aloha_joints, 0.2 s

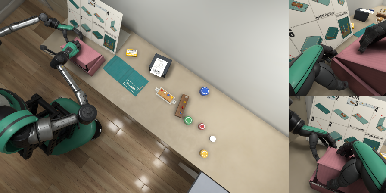R joints 68 33 -72 111 29 -65 85, 528 43 115, 12 43 -90, 99 -1 13, 81, tips 14 -3 124, 21 92 126, 5 94 125, -12 96 121, -27 90 109. L joints 69 38 -69 65 118 -52 -13, 598 98 55, -33 -58 -74, -86 50 -1, 71, tips 15 -4 125, 21 -90 125, 4 -89 126, -12 -90 122, -27 -90 109. Torso joints 233. Base. Camera 365 -671 1162, 18 13 -97, 60 -80 0
[1.203, 0.663, -1.197, 1.132, 2.056, -0.909, -0.219, 0.73, 0.015, -0.004, 0.125, 0.021, -0.090, 0.125, 0.004, -0.089, 0.126, -0.012, -0.090, 0.122, -0.027, -0.090, 0.109, 1.181, 0.570, -1.252, 1.944, 0.498, -1.142, 1.491, 0.84, 0.014, -0.003, 0.124, 0.021, 0.092, 0.126, 0.005, 0.094, 0.125, -0.012, 0.096, 0.121, -0.027, 0.090, 0.109, 0.233, 0.000, 0.000, 0.000]

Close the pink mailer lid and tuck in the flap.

[1.203, 0.660, -1.196, 1.126, 2.058, -0.913, -0.223, 0.72, 0.015, -0.004, 0.125, 0.022, -0.087, 0.126, 0.004, -0.090, 0.126, -0.012, -0.090, 0.122, -0.027, -0.091, 0.109, 1.159, 0.573, -1.262, 1.942, 0.465, -1.121, 1.504, 0.65, 0.015, 0.007, 0.125, 0.021, 0.089, 0.126, 0.004, 0.092, 0.125, -0.012, 0.093, 0.122, -0.028, 0.090, 0.109, 0.233, 0.000, 0.000, 0.000]
